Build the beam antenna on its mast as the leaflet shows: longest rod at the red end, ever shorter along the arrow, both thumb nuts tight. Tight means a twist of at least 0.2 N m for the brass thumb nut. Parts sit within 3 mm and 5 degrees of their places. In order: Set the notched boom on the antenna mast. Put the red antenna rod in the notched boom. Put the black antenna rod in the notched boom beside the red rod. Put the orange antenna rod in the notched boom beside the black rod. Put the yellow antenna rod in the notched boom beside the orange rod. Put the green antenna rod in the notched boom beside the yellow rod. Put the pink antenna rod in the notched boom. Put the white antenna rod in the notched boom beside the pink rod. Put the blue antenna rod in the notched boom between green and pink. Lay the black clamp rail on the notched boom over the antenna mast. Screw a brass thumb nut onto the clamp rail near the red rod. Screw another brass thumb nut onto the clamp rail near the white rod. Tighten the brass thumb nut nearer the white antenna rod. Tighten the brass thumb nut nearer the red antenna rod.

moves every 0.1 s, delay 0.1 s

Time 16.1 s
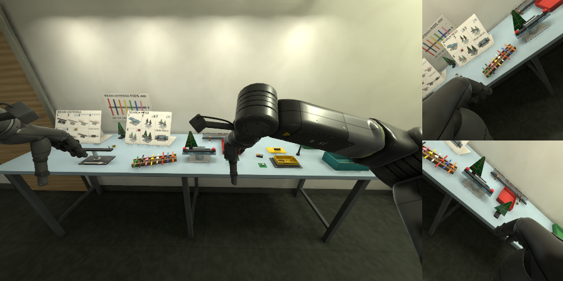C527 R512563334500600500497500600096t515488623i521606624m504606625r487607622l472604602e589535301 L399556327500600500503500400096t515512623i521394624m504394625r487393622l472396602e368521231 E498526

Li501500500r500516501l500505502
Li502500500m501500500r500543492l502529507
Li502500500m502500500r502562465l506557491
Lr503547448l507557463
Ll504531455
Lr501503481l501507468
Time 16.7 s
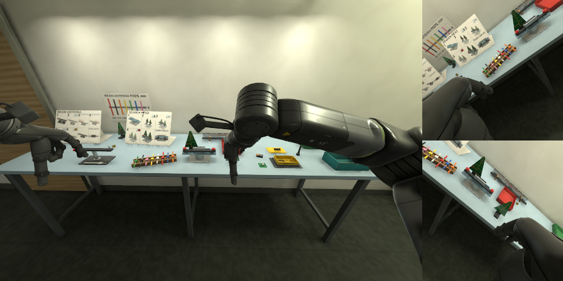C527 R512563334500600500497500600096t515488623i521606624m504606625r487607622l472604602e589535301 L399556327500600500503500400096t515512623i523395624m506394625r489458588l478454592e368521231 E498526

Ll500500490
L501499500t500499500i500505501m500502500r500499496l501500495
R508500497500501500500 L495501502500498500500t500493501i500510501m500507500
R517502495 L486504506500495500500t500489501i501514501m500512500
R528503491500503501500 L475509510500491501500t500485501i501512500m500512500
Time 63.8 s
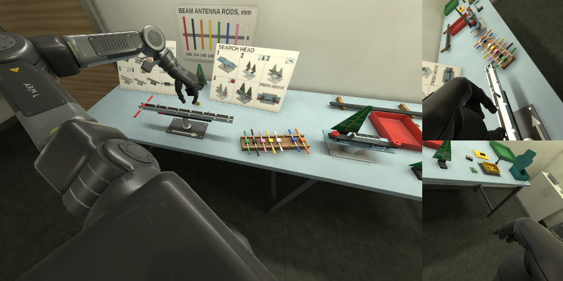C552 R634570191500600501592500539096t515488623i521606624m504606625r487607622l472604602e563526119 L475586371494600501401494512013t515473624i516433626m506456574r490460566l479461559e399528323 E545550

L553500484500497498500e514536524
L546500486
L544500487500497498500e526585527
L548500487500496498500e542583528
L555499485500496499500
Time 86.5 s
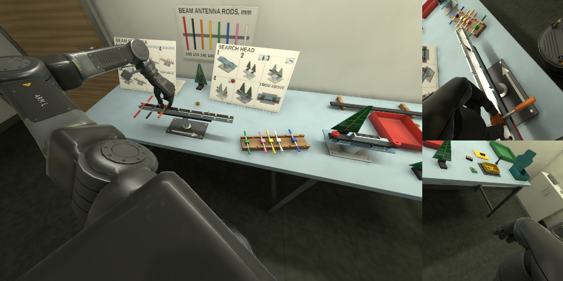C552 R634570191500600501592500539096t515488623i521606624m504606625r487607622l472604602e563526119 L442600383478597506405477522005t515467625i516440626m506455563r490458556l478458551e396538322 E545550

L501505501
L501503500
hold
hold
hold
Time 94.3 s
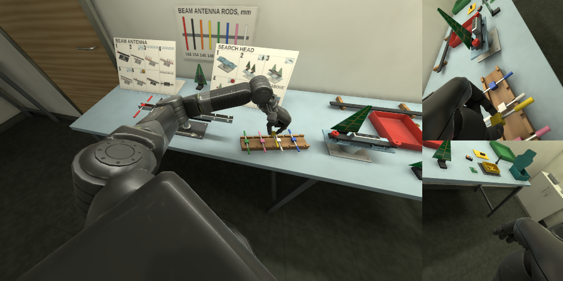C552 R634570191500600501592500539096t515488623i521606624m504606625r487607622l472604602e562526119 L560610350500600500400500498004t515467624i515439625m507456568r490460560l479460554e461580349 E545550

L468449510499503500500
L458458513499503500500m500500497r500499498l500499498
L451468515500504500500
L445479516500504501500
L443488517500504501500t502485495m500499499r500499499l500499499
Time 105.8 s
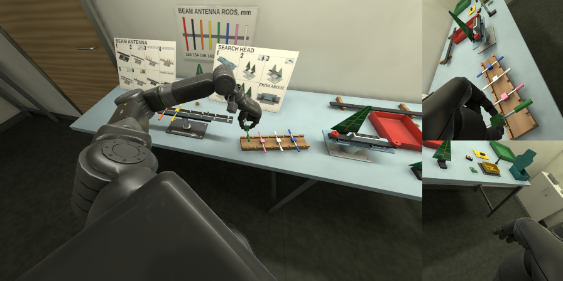C552 R634570191500600501592500539096t515488623i521606624m504606625r487607622l472604602e562526119 L530601351500600501400500500005t515468624i516440625m507456566r490459558l479460553e432572347 E545550

L457466519499505500500
L452476521499506501500
L448486522500506501500m500499499r500499499l500499499
L447493523500507500500
L445497524500507500500
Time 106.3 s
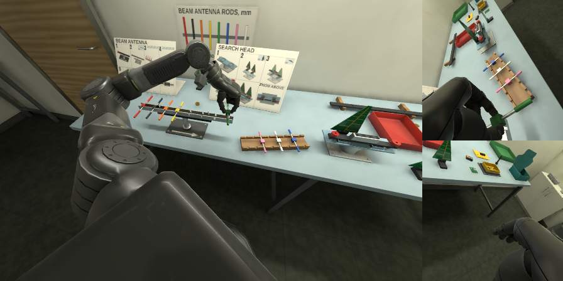C552 R634570191500600501592500539096t515488623i521606624m504606625r487607622l472604602e563526119 L509588359500600500400500509005t515468624i516440625m507456563r490458556l478459551e417560342 E545550

L446499523499507500500
L448499522500506501500
L451500521500506501500
L455500520500505500500
L460502518499505500500e490487488
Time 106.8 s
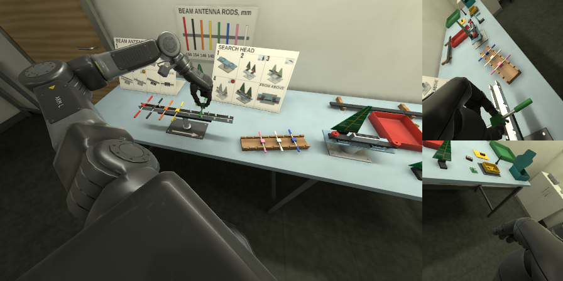C552 R634570191500600501592500539096t515488623i521606624m504606625r487607622l472604602e563526119 L485588370500600500402500519005t515468624i516440625m507455563r490458556l478458551e402544331 E545550

L465504515500504500500
L473509512500504501500
L481516508
L490520505
L496519503
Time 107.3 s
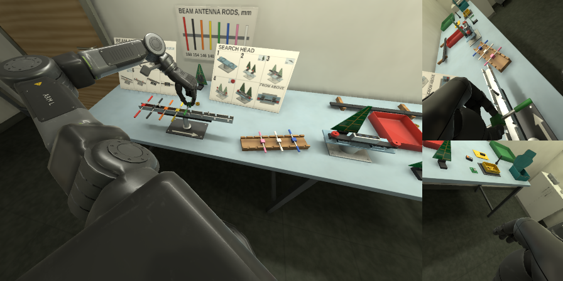C552 R634570191500600501592500539096t515488623i521606624m504606625r487607622l472604602e563526119 L471592375500600500403500524005t515468624i516440625m507455563r490458556l478458551e399539327 E545550

L500513501
L501507500
L501502500
hold
hold
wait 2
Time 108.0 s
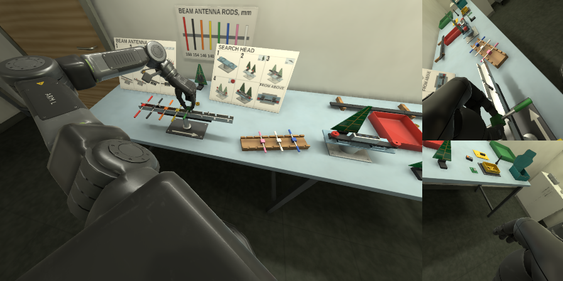C552 R634570191500600501592500539096t515488623i521606624m504606625r487607622l472604602e563526119 L470597376500600500403500524005t515468624i516440625m507455563r490458556l478458551e399539327 E545550

L502499501
hold
L502499500
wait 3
L501501501
L502503501499501500500
L502505501
L502506501t502485495i502512496r499499500
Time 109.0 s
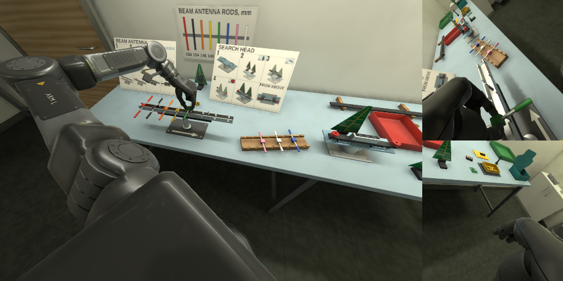C552 R634570191500600501592500539096t515488623i521606624m504606625r487607622l472604602e563526119 L470597376500600500403500525005t515468624i516440625m507455563r490458556l478458551e399540327 E545550

L501507501
L501506501
L501506500
L501506500
L501507500
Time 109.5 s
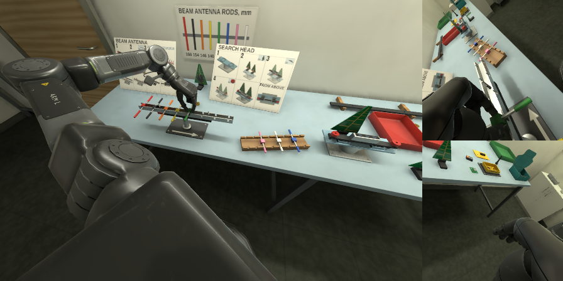C552 R634570191500600501592500539096t515488623i521606624m504606625r487607622l472604602e563526119 L471600376500600499403500525005t515467624i516440625m507455563r490457556l478458551e400541328 E545550

L501506501
L501506501
hold
hold
L501500500
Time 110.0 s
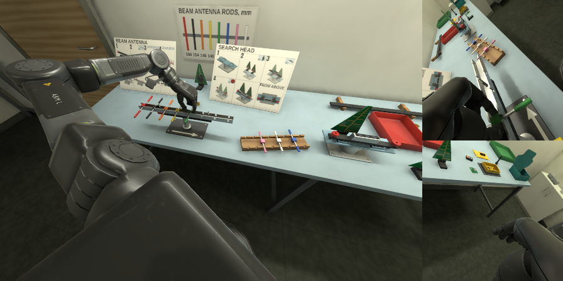C552 R634570191500600501592500539096t515488623i521606624m504606625r487607622l472604602e563526119 L470603376500600499403500525005t515467624i516440625m507455563r490457556l478458551e400541328 E545550

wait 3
Lt501490497i501510497
Lt500496499i500503499
Lt500501500i500499500
L501498501t500501500i500499500
L501490501t500502500i500498500
L502480501t501502500i500498500
L505471500t501503500i500497500
L511468498500499500500t500502500i500496500m500500502r500502502l500501501
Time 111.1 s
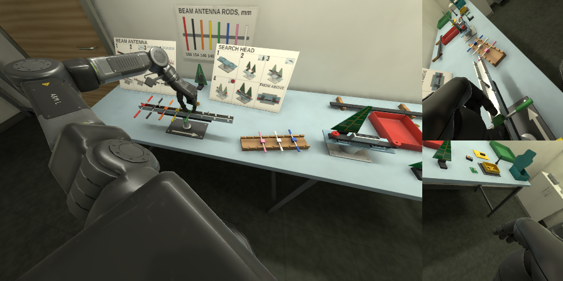C552 R634570191500600501592500539096t515488623i521606624m504606625r487607622l472604602e563526119 L471600376500600499403500525009t515470624i515437626m507455563r490457556l478458551e400541328 E545550

L522473496500498500500m500501507r500501504l500501503
L533482494t499501500m499501509l501503504
L544492491500498500500r500501506l501501505
L551498490500497500500m500500505
L557500488500496500500m500500502r500501505l501500503
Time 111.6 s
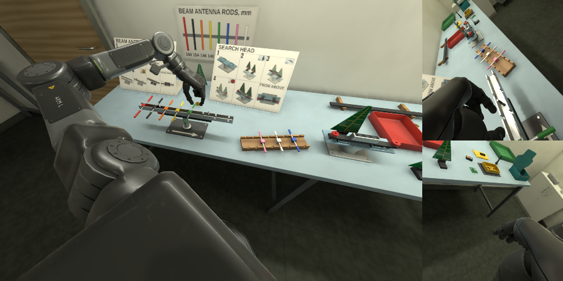C552 R634570191500600501592500539096t515488623i521606624m504606625r487607622l472604602e563526119 L481589374500600499403500523013t515473624i516433626m506457571r490459561l478461555e403545332 E545550

L559500488500496500500m500500502r500500502l500500502
L562499487500496500500r500500502l500500502
L562499487500496500500
L562499487500496500500
L562500487500496500500
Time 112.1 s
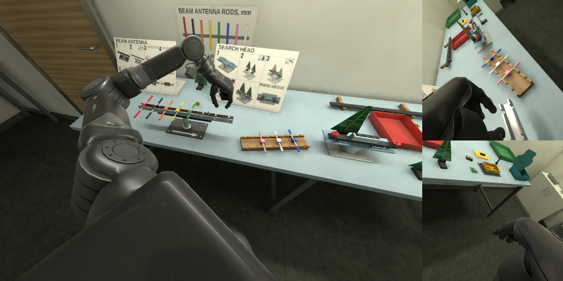C552 R634570191500600501592500539096t515488623i521606624m504606625r487607622l472604602e563526119 L509589367500600499401500517013t515473624i516433626m506457574r490460566l478461559e419561343 E545550

L562500487501496500500
L562500488501496500500
L562500488501496499500
L561500487500496499500e555505509
L561500487500496499500
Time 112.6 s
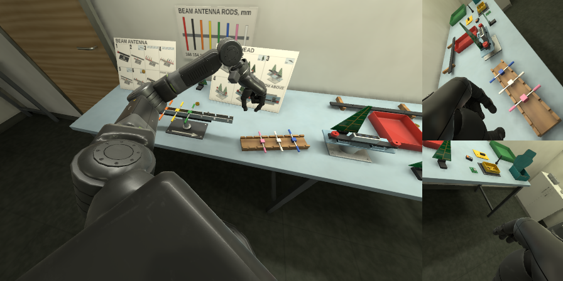C552 R634570191500600501592500539096t515488623i521606624m504606625r487607622l472604602e562526119 L537589361500600500401500510013t515473624i516433626m506457574r490460566l478461559e445570351 E545550

L561500487500496500500
L560500487501496500500
L560503487501496500500
L558510488501496499500
L555519489500496499500
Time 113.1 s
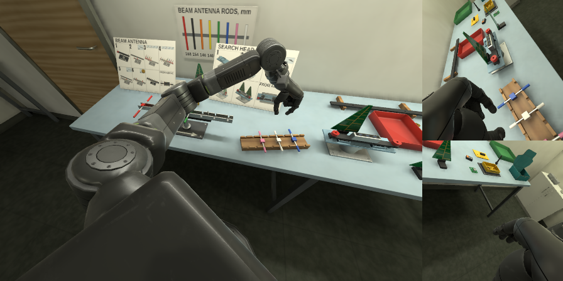C552 R634570191500600501592500539096t515488623i521606624m504606625r487607622l472604602e562526119 L566589355499600500400499504013t515473624i516433626m506457574r490460566l478461559e471570351 E545550

L547529491500497499500
L536537493500497499500
L524543496
L514542498
L506538500
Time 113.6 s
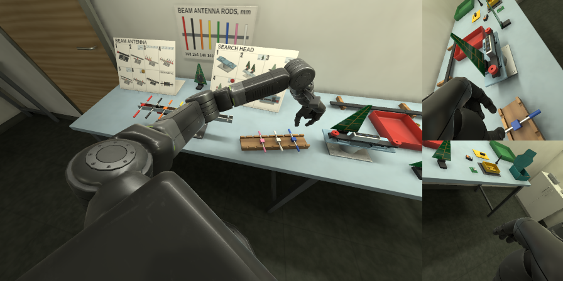C552 R633570191500600501592500538096t515488623i521606624m504606625r487607622l472604602e562526119 L587603350500600499400500499013t515473624i516433626m506457574r490460566l478461559e488575345 E545550

L502532500
L500526500
L500519500e498506498
L499511501
hold
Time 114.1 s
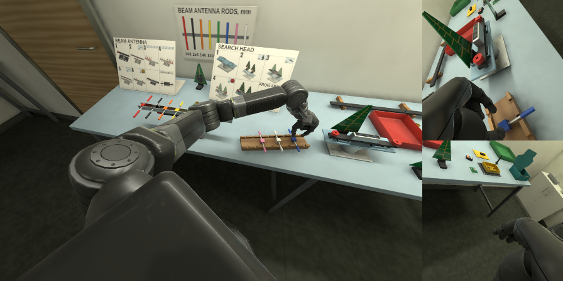C552 R633570191500600501592500539096t515488623i521606624m504606625r487607622l472604602e562526119 L589617349500600500400500499013t515473624i516433626m506457574r490460566l478461559e489581342 E545550

hold
hold
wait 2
L498499500
hold
L498500501
